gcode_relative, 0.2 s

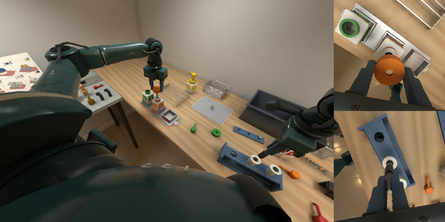R 418 -154 188, 0 1 -100, 98 -20 0, 9. L 495 377 175, 0 0 -100, 19 -98 0, 46. Base. Camera 96 44 540, 57 38 -73, 55 -83 0

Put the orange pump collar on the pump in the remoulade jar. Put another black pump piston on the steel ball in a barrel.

T1 G91 G1 X0.7 Y-0.4 Z-9.0 A0.0 B0.0 C0.0 S7.8
T2 G91 G1 X-0.6 Y0.9 Z-7.0 A0.0 B0.0 C0.0 S41.5
